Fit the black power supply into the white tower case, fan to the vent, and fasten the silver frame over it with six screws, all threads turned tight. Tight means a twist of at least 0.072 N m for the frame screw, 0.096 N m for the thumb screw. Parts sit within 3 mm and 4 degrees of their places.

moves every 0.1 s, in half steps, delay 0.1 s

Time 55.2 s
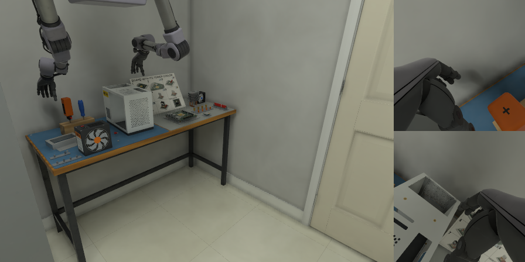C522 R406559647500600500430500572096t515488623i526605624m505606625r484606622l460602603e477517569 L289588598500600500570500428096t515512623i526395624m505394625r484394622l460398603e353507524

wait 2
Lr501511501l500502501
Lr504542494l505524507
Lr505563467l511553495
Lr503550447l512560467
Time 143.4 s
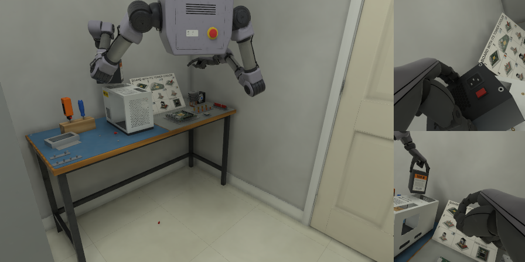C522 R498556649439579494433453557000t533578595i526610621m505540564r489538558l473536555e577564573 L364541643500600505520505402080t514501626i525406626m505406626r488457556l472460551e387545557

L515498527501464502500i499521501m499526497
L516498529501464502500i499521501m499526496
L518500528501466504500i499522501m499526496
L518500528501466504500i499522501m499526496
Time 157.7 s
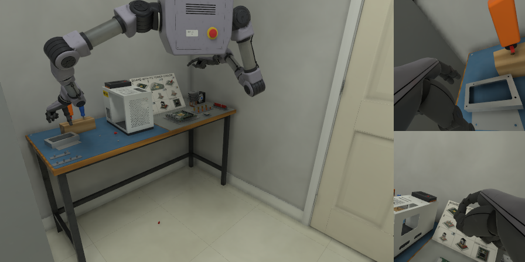C522 R498556649439579494433453557000t533578595i526610621m505540564r489538558l473536555e577563573 L322614550496600502594504466096t515512623i526394624m505394625r489460566l473462559e377517484

L509532479494526491500
L502514491497514495500
L499504496499506496500
hold
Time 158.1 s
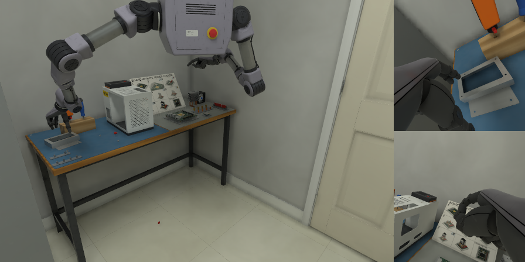C522 R498556649439579494433453557000t533578595i526610621m505540564r489538558l473536555e577563573 L322617548500600500591500458096t515512623i526394624m505394625r489460566l473462559e378518483

L500500500
hold
hold
B497505493
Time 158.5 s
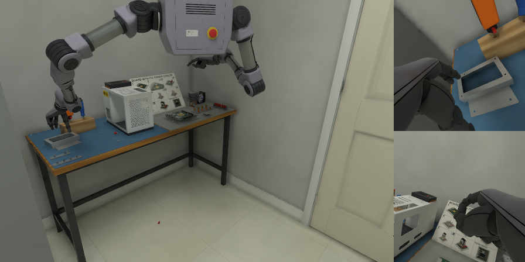C522 R498556649439579494433453557000t533578595i526610621m505540564r489538558l473536555e577563573 L322617548500600500591500458096t515512623i526394624m505394625r489460566l473462559e378518483

B490517478
B482531459
B476541445
B475544441
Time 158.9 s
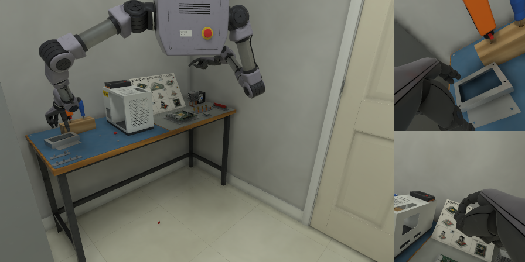C522 R501556639439579500439453564000t533578595i526610621m505540564r489538558l473536555e572563555 L316617557500600500586500449096t515512623i526394624m505394625r489460566l473462559e365518486

B477540446
B483529460
B491514480
hold
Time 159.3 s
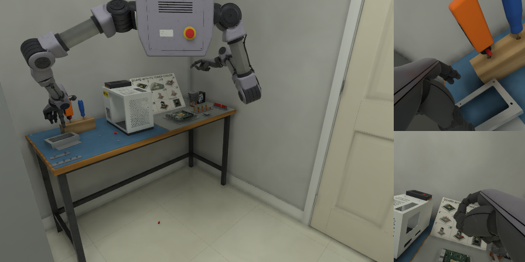C522 R502556627439579507447453571000t533578595i526610621m505540564r489538558l473536555e563563535 L309617567500600500579500439096t515512623i526394624m505394625r489460566l473462559e349518491

hold
hold
hold
hold
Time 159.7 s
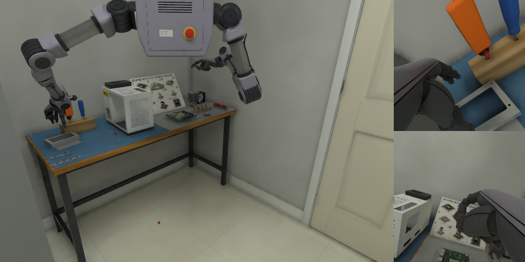C522 R503556627439579507447453571000t533578595i526610621m505540564r489538558l473536555e563563536 L310617567500600500579500439096t515512623i526394624m505394625r489460566l473462559e350518491

hold
L498510501
L496524499
L496540499
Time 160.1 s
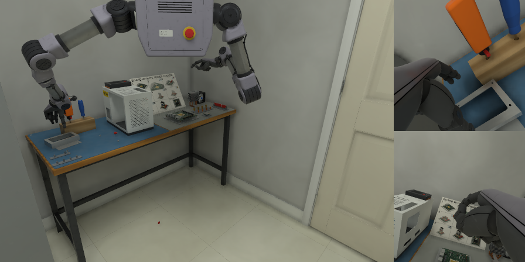C522 R503556627439579507447453571000t533578595i526610621m505540564r489538558l473536555e563563536 L309619567500600500579500439096t515512623i526394624m505394625r489460566l473462559e352522491

L498546501
L501540502
L501526502
L500516500
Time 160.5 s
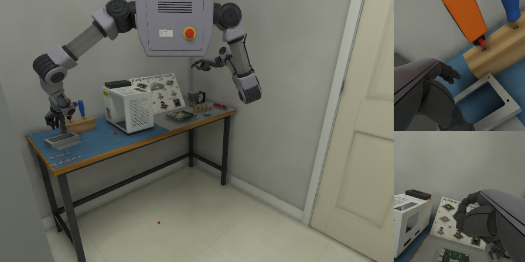C522 R503556627439579507447453571000t533578595i526610621m505540564r489538558l473536555e563563536 L309627567500600500579500439096t515512623i526394624m505394625r489460566l473462559e359533492

L500510500
hold
hold
L498500501
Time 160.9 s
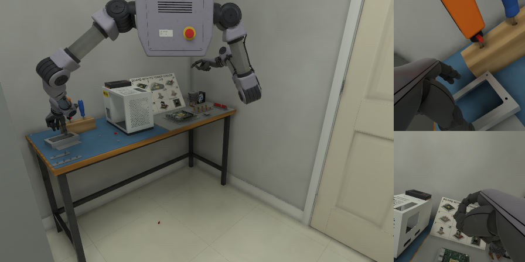C522 R503556627439579507447453571000t533578595i526610621m505540564r489538558l473536555e563563536 L309629567500600500579500439096t515512623i526394624m505394625r489460566l473462559e360535492

hold
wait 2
L500512500
L500526500
L500538500
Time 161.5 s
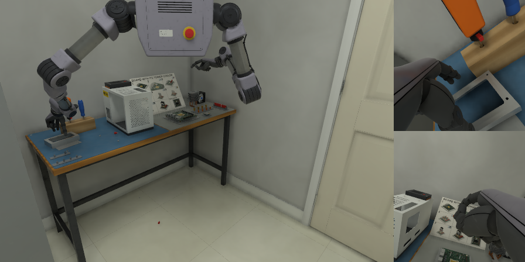C522 R503556627439579507447453571000t533578595i526610621m505540564r489538558l473536555e563563536 L309632567500600500579500439096t515512623i526394624m505394625r489460566l473462559e362537493

L500542500
L501538502
L501532502
L500520500
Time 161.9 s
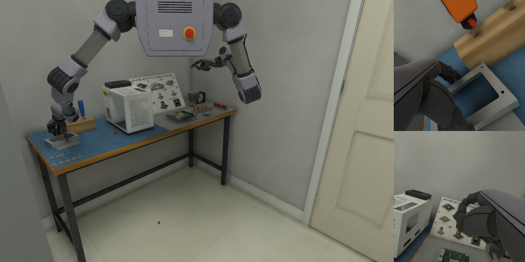C522 R503556627439579507447453571000t533578595i526610621m505540564r489538558l473536555e563563536 L309639567501600500579500439096t515512623i526394624m505394625r489460566l473462559e367545498

hold
hold
hold
Lt500498500i499506501m500502500
Lt500495501i499509501m500505500
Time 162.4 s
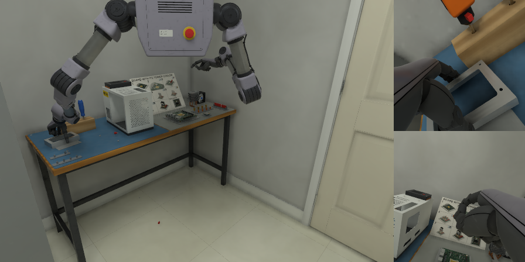C522 R503556627439579507447453571000t533578595i526610621m505540564r489538558l473536555e563563536 L309640567500600500579500439096t515511623i526396625m505394625r489460566l473462559e368545498

Li499508501m500505500
Lt500494501i500500501m500505500
Lt500497501i500498500m500505500
Lm500505500
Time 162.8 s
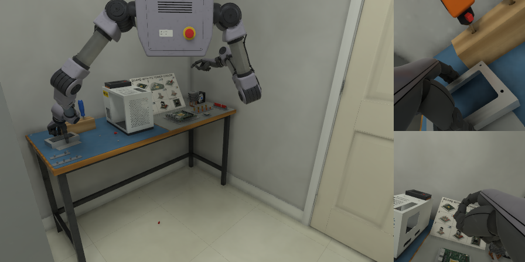C522 R503556627439579507447453571000t533578595i526610621m505540564r489538558l473536555e563563536 L309640567500600500579500439091t515507624i525399626m505401625r489460566l473462559e368545498

Lm500505500
Lt500491501i500503501m500503500
Lt500482502i500507502m500506500r500500497l500500498
Lt501476502i499510502m500510500
Lt501479502i499511502m500511500r500500497l500500497
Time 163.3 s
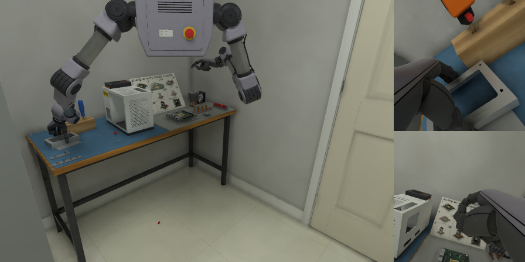C522 R503556627439579507447453571000t533578595i526610621m505540564r489538558l473536555e563563536 L309640567500600500579500439088t515504625i525400626m505401625r489460564l473462558e368545498

Lm500512500r500500497
Ll500500498
Lr500500497l500500498
hold
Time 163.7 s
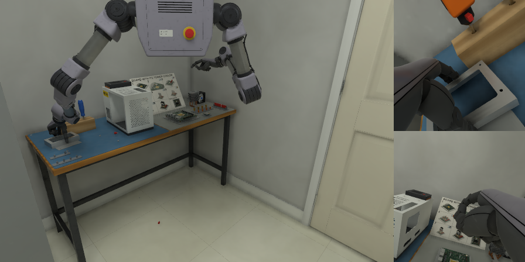C522 R503556627439579507447453571000t533578595i526610621m505540564r489538558l473536555e563563536 L309640567500600500579500439087t515503625i525401626m505402625r489460560l473462555e368545498

L502498499r500499497l500499498
L508490498
L515480494
L521472492499500502500r500499498l500499498
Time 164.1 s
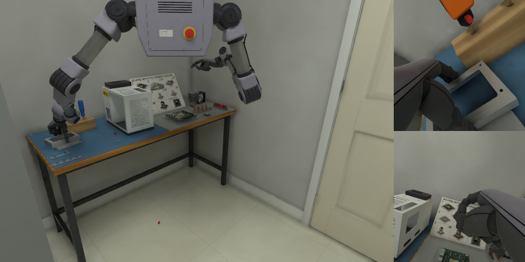C522 R503556627439579507447453571000t533578595i526610621m505540564r489538558l473536555e563563536 L311638567500600500580500439087t515503625i525401626m505402625r488459557l473461553e367544496

L527468491499502502500
L537462492
L546452494499502502500
L555438504499502502500
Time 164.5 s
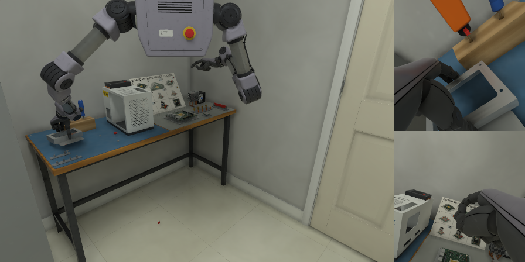C522 R503556627439579507447453571000t533578595i526610621m505540564r489538558l473536555e563563536 L319628565497600499579501438087t515503625i525401626m505402625r488458556l472461551e364536488

L564426516497502503500
L563420533497502503500
L558418547497502503500
L550416555497502503500
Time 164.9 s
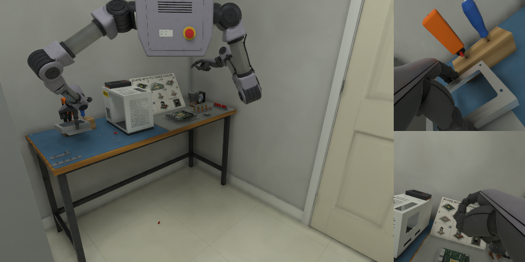C522 R503556627439579507447453571000t533578595i526610621m505540564r489538558l473536555e563563536 L331612572495600497578502438087t515503625i525401626m505402625r488458556l472461551e357525486

L543418559496502501500
L535420563496502501500
L531416568496502501500
L526416568
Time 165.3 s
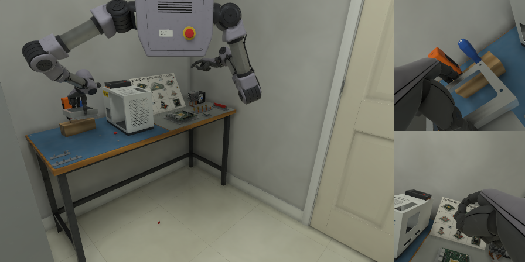C522 R503556627439579507447453571000t533578595i526610621m505540564r489538558l473536555e563563536 L338595586494600495577502437087t515503625i525401626m505402625r488458556l472461551e349519494

L522416567498502501500
L518418568500504500500
L519416572501506498500
L519416572501506498500
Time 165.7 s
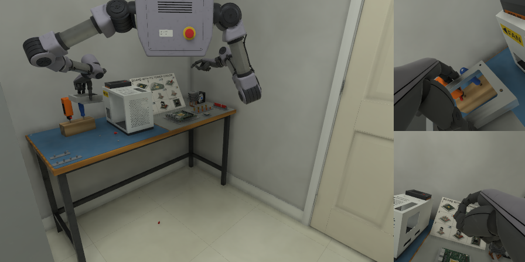C522 R503556627439579507447453571000t533578595i526610621m505540564r489538558l473536555e563563536 L342578600494600495575501434087t515503625i525401626m505402625r488458556l472461551e345517504

L517420570503506497500
L524426574505508495500
L522432577505508495500
L530442581506508492500
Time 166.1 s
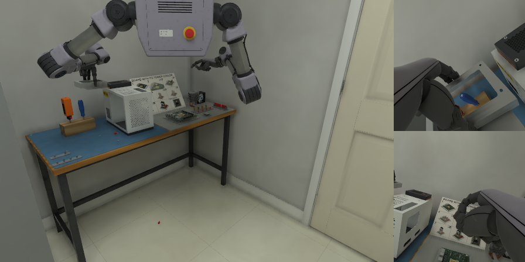C522 R503556627439579507447453571000t533578595i526610621m505540564r489538558l473536555e563564536 L347563615498600498572500431087t515503625i525401626m505402625r488458556l472461551e354536518

L534454582509508494500
L534468572507506494500
L530482560505504495500
L532492560503504497500
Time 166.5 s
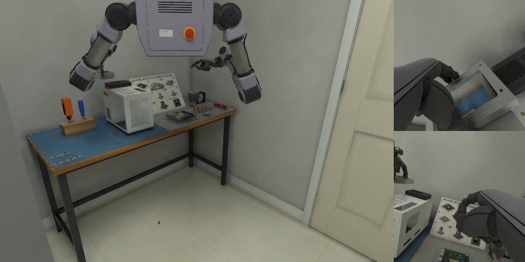C522 R503556627439579507447453571000t533578595i526610621m505540564r489538558l473536555e563564536 L353557628503600502569500428087t515503625i525401626m505402625r488458556l472461551e370551539

L539498568503504497500
L550510578503504497500t502479501r500499500l500499499
L555522581
L551532573499502502500
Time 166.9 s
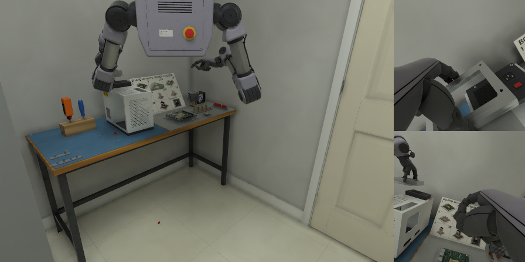C522 R503556627439579507447453571000t533578595i526610621m505540564r489538558l473536555e563564536 L364560646505600504567499426087t515503625i525401626m505402625r488457556l472460550e390556558

L546534562497502505500
L530530542496502507500
L517522524498502507500
L508512514499502504500
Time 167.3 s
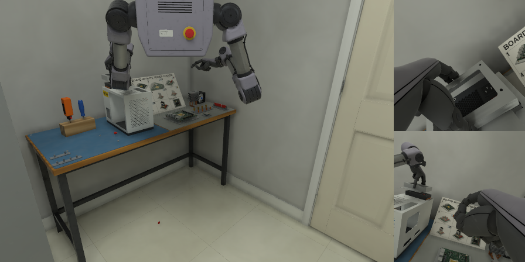C522 R503556627439579507447453571000t533578595i526610621m505540564r489538558l473536555e563563536 L369565654501600501566500425087t515503624i525401626m505402625r488457556l472460550e403556566

L504508507499502502500
L501504504
hold
hold
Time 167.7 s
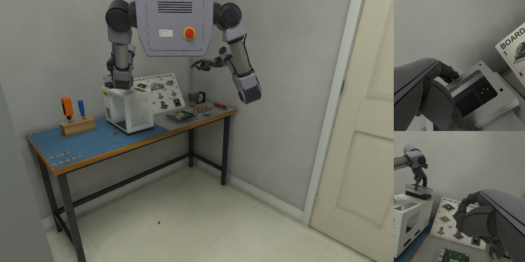C522 R503556627439579507447453571000t533578595i526610621m505540564r489538558l473536555e563563536 L369566655500600500565500424087t515503624i525401626m505402625r488457556l472460550e405556567

hold
L500510500
L501520502501500498500
L501524502
L500518500
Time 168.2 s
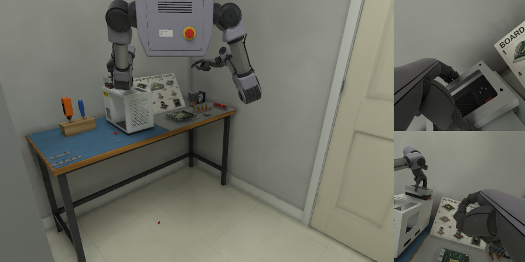C522 R503556627439579507447453571000t533578595i526610621m505540564r489538558l473536555e563563536 L370569655501600501565500424087t515503624i525401626m505402625r488457556l472460550e405557566

L500516500
L500514500
hold
hold
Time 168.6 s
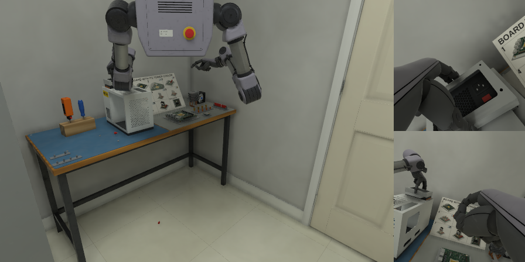C522 R503556627439579507447453571000t533578595i526610621m505540564r489538558l473536555e563563536 L370572655501600501565500424087t515503624i525401626m505402625r488457556l472460550e405558565

hold
L500508500
L500516500
L500520500
L500518500
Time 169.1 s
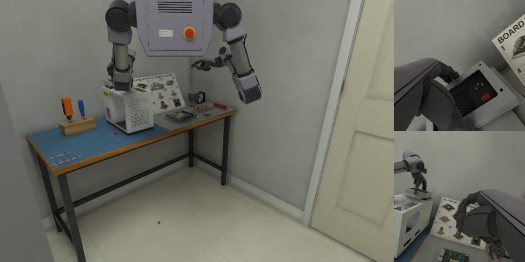C522 R503556627439579507447453571000t533578595i526610621m505540564r489538558l473536555e563563536 L370574655501600501565500424087t515503624i525401626m505402625r488457556l472460550e405558564

L501516502
L500512500
L500506500
L498502501t500480502
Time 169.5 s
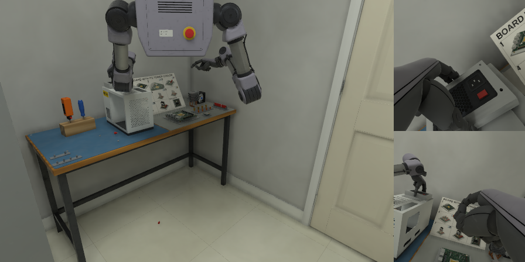C522 R503556627439579507447453571000t533578595i526610621m505540564r489538558l473536555e563563536 L370577655501600501565500424087t515503624i525401626m505402625r488457556l472460550e406559563

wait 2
L500502500t500484501i500507501m500509500
Lt500495501i500502501m500503501
Lt500501500i500499500m500499500
hold
Li500499500m500499500
Lt500500501m500499500
Lt500502500i500498500m500497500
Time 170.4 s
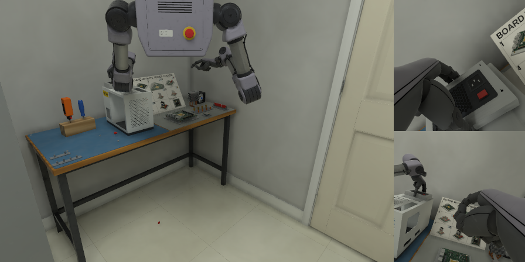C522 R503556627439579507447453571000t533578595i526610621m505540564r489538558l473536555e563563536 L369578655501600501565500424093t515507624i526398625m505400625r488457556l472460550e406559563

Lt500506499i500497499m500493500r500501503l500501503
Lt501506498i500497499r500501505l501502505
Lt501504499r500501505l501503506
Lt501500500i500497499r500501505l500501505
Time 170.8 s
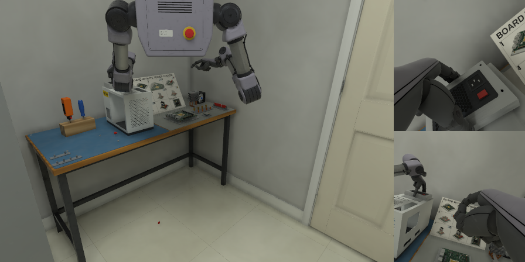C522 R503556627439579507447453571000t533578595i526610621m505540564r489538558l473536555e563563536 L369578655501600501565500424096t515513623i526395625m505394625r488458559l473462554e406559563

Lt500499501i500499500r500501505l500500504
Lr500501504
Li500501500
Lr500501501
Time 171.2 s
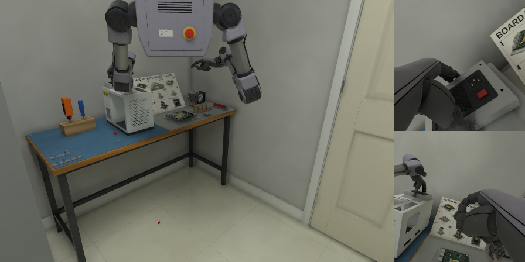C522 R503556627439579507447453571000t533578595i526610621m505540564r489538558l473536555e563563536 L370578655501600501565500424096t516512623i526394624m505393625r489459565l473462559e406559563

hold
hold
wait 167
L500490500
L500480500
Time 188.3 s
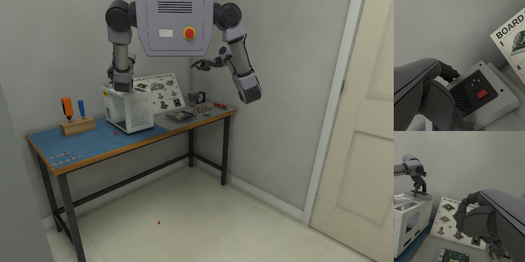C522 R503556627439579507447453571000t533578595i526610621m505540564r489538558l473536555e563563536 L370576655501600501565500424096t516512623i526394624m505393625r489460566l473462559e405558563

L500468500
L500462500
L500462500
L500468500
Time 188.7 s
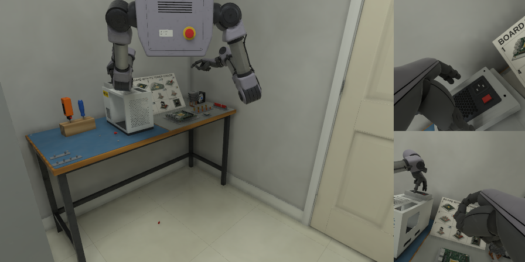C522 R503556627439579507447453571000t533578595i526610621m505540564r489538558l473536555e563563536 L370569655501600501565500424096t516512623i526394624m505393625r489460566l473462559e405557566

L500482500
L500494500
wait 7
Lm500501500
Lm500513500
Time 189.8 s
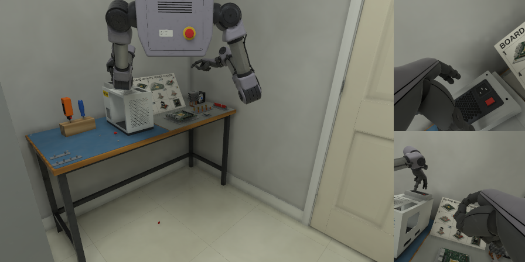C522 R503556627439579507447453571000t533578595i526610621m505540564r489538558l473536555e563563536 L370568655501600501565500424096t516512623i526394624m505394625r489460566l473462559e405556566

Lm500539491
Lm500556468
Lm500545454
Lm500522461
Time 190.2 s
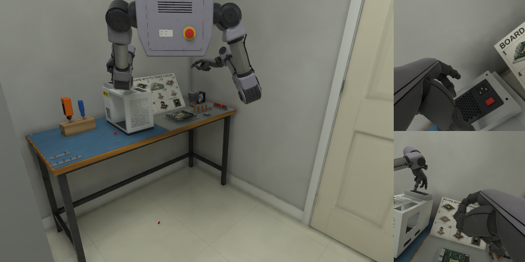C522 R503556627439579507447453571000t533578595i526610621m505540564r489538558l473536555e563563536 L370568655501600501565500424073t516512623i526394624m505454586r489460566l473462559e405556566

hold
hold
Lm500500498
hold
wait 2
